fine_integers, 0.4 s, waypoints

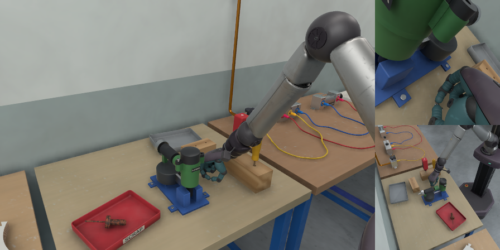R 585 -200 874, 0 0 -100, 100 -2 0, 0, tips 17 36 106, 19 55 108, 6 45 65, -10 42 58, -22 41 53. Camera 234 522 1455, 48 -77 -42, -84 -53 2
58462,-19961,87427,-22377,-21989,25,0,1745,3632,10602,1904,5518,10770,642,4471,6523,-970,4243,5812,-2190,4127,5281

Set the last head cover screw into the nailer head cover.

57917,-20111,93639,-22409,-22032,-34,0,1768,3948,10477,1968,5136,10558,642,4483,6440,-1070,4243,5712,-2105,4045,5248
